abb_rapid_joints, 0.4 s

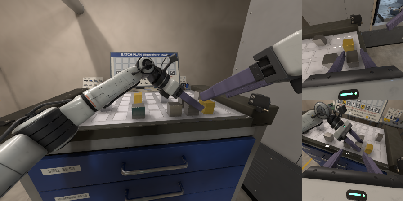R joints 105 53 -43 123 -92 98 49, 437 -173 373, 76 31 -57, 38 -93 0, 82. L joints 97 3 -63 56 -74 67 -28, 572 -172 292, 13 -81 -57, -99 -15 0, 60. Torso joints 386. Base. Head 2 19. Camera 164 3 447, 95 3 -33, 3 -100 0
T_ROB_R: MoveAbsJ [104.6,52.7,-43.1,123.4,-92.3,98.2,48.6], vmax, fine, tool0;
T_ROB_R: g_MoveTo 81.6;
T_ROB_L: MoveAbsJ [97.3,2.9,-63.2,55.6,-74.2,66.8,-28.3], vmax, fine, tool0;
T_ROB_L: g_MoveTo 60.2;
Set_torso [385.6];
Set_base [0.0,0.0,0.0];
Set_head [1.6,19.0];

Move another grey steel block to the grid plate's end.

T_ROB_R: MoveAbsJ [104.5,49.3,-46.3,122.7,-96.9,98.2,51.0], vmax, fine, tool0;
T_ROB_R: g_MoveTo 75.6;
T_ROB_L: MoveAbsJ [102.1,8.4,-63.2,56.9,-75.6,68.4,-20.8], vmax, fine, tool0;
Set_base [0.0,-0.1,0.0];
Set_head [1.5,19.0];
